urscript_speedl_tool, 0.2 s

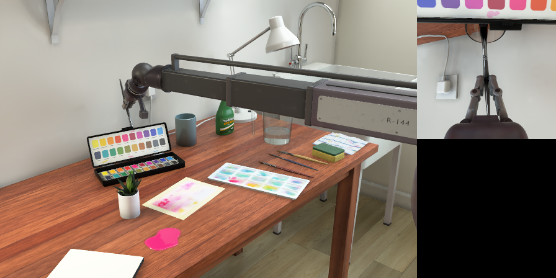R -288 427 1449, -42 68 60, -82 0 -57, 8. Camera 613, -1 36 93, 100 2 0

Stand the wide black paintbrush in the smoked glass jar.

speedl(in_tool([0.075, 0.000, 0.069, 0.00, 0.00, 0.00]), a=5)
rq_move(234)
